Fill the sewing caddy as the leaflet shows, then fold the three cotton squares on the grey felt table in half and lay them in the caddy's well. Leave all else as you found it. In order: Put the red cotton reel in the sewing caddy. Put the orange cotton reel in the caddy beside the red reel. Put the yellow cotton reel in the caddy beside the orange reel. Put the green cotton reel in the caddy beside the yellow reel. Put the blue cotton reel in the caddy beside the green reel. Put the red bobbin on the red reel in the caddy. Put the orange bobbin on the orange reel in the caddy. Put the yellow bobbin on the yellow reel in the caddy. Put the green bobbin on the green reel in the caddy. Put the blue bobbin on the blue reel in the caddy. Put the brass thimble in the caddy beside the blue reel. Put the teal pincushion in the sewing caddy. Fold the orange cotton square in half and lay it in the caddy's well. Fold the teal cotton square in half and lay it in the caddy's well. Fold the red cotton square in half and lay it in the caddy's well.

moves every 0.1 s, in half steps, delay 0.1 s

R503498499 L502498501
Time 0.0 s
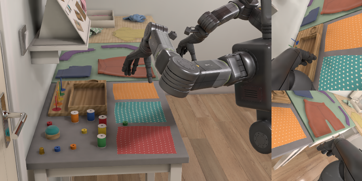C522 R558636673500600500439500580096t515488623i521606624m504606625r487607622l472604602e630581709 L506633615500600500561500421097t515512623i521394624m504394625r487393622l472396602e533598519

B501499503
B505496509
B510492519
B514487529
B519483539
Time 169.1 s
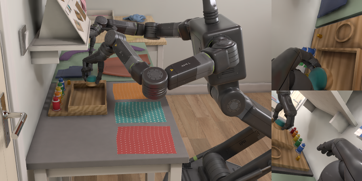C522 R437642732478582447468443425096t515488623i521606624m504606625r487607622l472604602e526630796 L452653660481595476578500437045t515486625i523426626m507426626r490457556l478458551e518631592

L495500595501510503500
L495502595500508500500
L495508590
L493516577
L497526552501502503500
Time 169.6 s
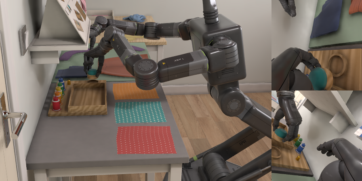C522 R437642732478582447468443425096t515488623i521606624m504606625r487607622l472604602e526630796 L451654685480595477573499432045t515486625i523426626m507426626r490457556l478458551e512629612

L500532528
L501528509
hold
hold
hold
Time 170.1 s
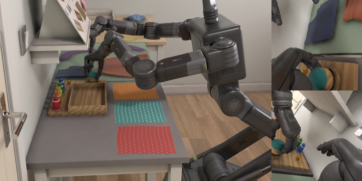C522 R437642732478582447468443425096t515488623i521606624m504606625r487607622l472604602e526630796 L450661693479595478573500431045t515486625i523426626m507426626r490457556l478458551e512632618

hold
hold
L501498496
L502498494
hold
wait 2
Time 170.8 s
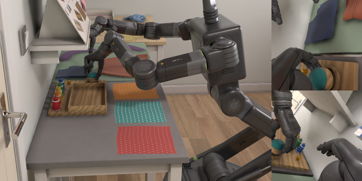C522 R437642732478582447468443425096t515488623i521606624m504606625r487607622l472604602e526630796 L450661692478595478573500431045t515486625i523426626m507426626r490457556l478458551e512632618

L502500501
L500502500
L500504500
L503504499
L503504499
L503506499
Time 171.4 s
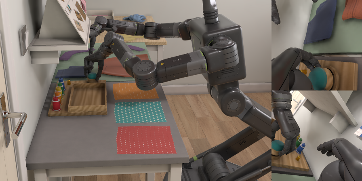C522 R437642732478582447468443425096t515488623i521606624m504606625r487607622l472604602e526630796 L450662693479595478573500431045t515486625i523426626m507426626r490457556l478458551e512633618

L501508498
L503508499
L503504499
L503502499
hold
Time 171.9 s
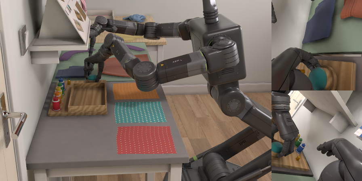C522 R437642732477582447468443425096t515488623i521606624m504606625r487607622l472604602e526630796 L449664693478595478573501431045t515486625i523426626m507427626r490457556l478458551e512634618

hold
Lt501491499i500504499m500505498
Lt500499500i501500500m500500501
Lt500501500i500499500m500499500
Lt500501500i500498500m500498500
Lt500501500i500497500m500497499
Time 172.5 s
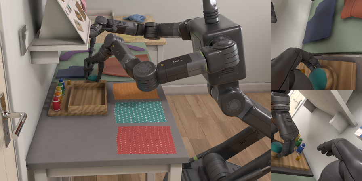C522 R437642732478582447468443425096t515488623i521606624m504606625r487607622l472604602e526630796 L449664693478595478573501431048t515488625i523426626m507426626r490457556l478458551e512634618

Lt500502500i500496500m500497500
Lt500507500i500487500m500490500r500502503l500501502
Lt500506500i500485500r500503504l501503503
Lt500502500i500493500r500502507l501502505
Lt500498500i501500500l500501503
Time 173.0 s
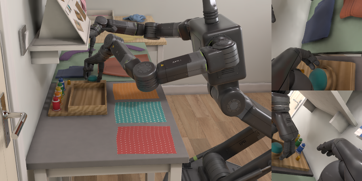C522 R437642732478582447468443425096t515488623i521606624m504606625r487607622l472604602e526630796 L449665693479595478573500431066t515494625i523412625m507415626r490459559l479461554e512634618

Lr500501503l500500502
Li500502500r500500502l500500502
Lr500500502
Lr500500502l501500502
hold
Lr500500501
L501488496l500500501
L501476496
